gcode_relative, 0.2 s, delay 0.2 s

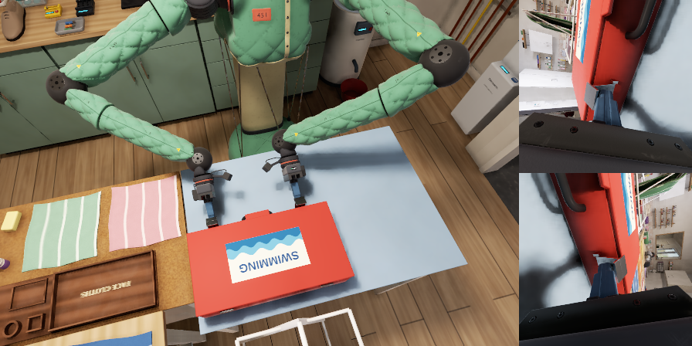R 745 -363 899, 91 1 -42, 42 0 91, 0. L 744 -66 900, 91 0 -41, -41 0 -91, 0. Base. Camera 1119 -261 1836, -48 9 -87, 23 97 -3

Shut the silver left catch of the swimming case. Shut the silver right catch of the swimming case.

T1 G91 G1 X3.3 Y-0.4 Z1.5 A0.2 B-1.5 C0.0 S0.0
T2 G91 G1 X3.7 Y0.2 Z0.6 A0.1 B-1.6 C0.0 S0.0
